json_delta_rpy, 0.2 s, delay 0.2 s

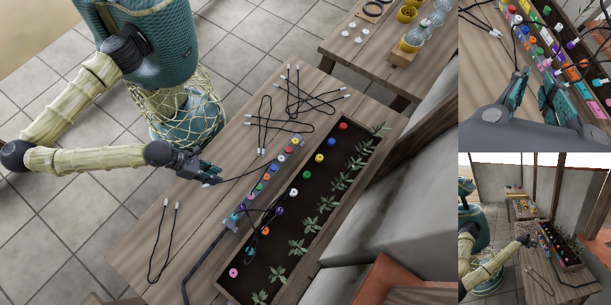R 648 -393 139, 65 34 -68, 61 -77 20, 26. Camera 931 -605 1100, -28 30 -91, 81 59 -5

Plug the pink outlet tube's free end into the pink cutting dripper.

{"arm": {"position": {"x": -11.6, "y": -6.3, "z": 2.6}, "rotation": {"roll": -5.5, "pitch": 10.3, "yaw": 1.7}}}
